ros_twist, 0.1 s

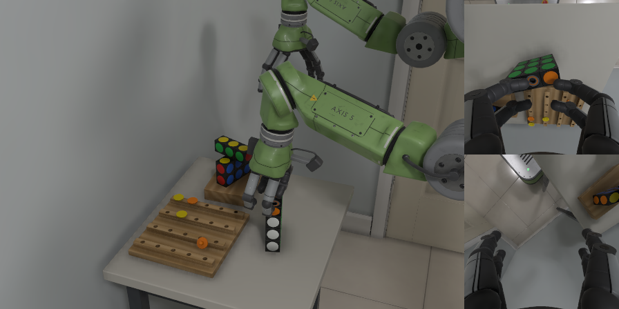R 460 -260 966, 0 0 -100, 65 76 0, 126, tips 18 -74 147, 18 74 147, -18 74 147, -18 -74 147. L 411 109 877, 13 -2 -99, 5 100 -2, 33, tips 19 24 131, 18 -26 131, -18 -23 130, -18 23 130. Base. Camera 156 949 1518, 31 -80 -52, -94 -35 -2

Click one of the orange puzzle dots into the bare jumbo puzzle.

right_twist: {linear: {x: 0.000, y: 0.000, z: 0.000}, angular: {x: 0.00, y: 0.00, z: 0.00}}
right_gripper: {position: 0.126}
right_thumb: {thumb_x: 0.000, thumb_y: 0.000, thumb_z: 0.000}
right_index: {index_x: 0.000, index_y: 0.000, index_z: 0.000}
right_middle: {middle_x: 0.000, middle_y: 0.000, middle_z: 0.000}
right_ring: {ring_x: 0.000, ring_y: 0.000, ring_z: 0.000}
left_twist: {linear: {x: 0.001, y: -0.004, z: -0.053}, angular: {x: -0.03, y: -0.04, z: 0.00}}
left_gripper: {position: 0.031}
left_thumb: {thumb_x: 0.000, thumb_y: 0.000, thumb_z: 0.000}
left_index: {index_x: 0.000, index_y: 0.000, index_z: 0.000}
left_middle: {middle_x: 0.000, middle_y: 0.000, middle_z: 0.000}
left_ring: {ring_x: 0.000, ring_y: 0.000, ring_z: 0.000}
cmd_vel: {linear: {x: 0.000, y: 0.000}, angular: {z: 0.00}}
